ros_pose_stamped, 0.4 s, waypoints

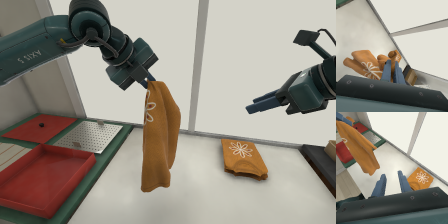R 480 -127 1198, 49 55 -67, 81 -57 13, 32. L 502 144 1219, 61 -30 -74, 40 -68 61, 8. Base. Head 12 30. Camera 118 19 1365, 85 18 -50, 21 -98 0
right_pose: {position: {x: 0.4804, y: -0.1274, z: 1.1981}, orientation: {x: -0.799, y: -0.445, z: -0.381, w: 0.133}}
right_gripper: {position: 0.0323}
left_pose: {position: {x: 0.5016, y: 0.1444, z: 1.2191}, orientation: {x: 0.881, y: 0.304, z: 0.255, w: 0.257}}
left_gripper: {position: 0.0075}
base: {forward: 0.0000, left: 0.0000, turn_left: 0.000}
head: {pan: 0.209, tilt: 0.523}

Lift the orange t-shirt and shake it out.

right_pose: {position: {x: 0.4903, y: -0.1067, z: 1.1849}, orientation: {x: -0.751, y: -0.479, z: -0.409, w: 0.197}}
right_gripper: {position: 0.0483}
left_pose: {position: {x: 0.5062, y: 0.1428, z: 1.2215}, orientation: {x: 0.914, y: 0.194, z: 0.274, w: 0.228}}
left_gripper: {position: 0.0080}
head: {pan: 0.208, tilt: 0.524}
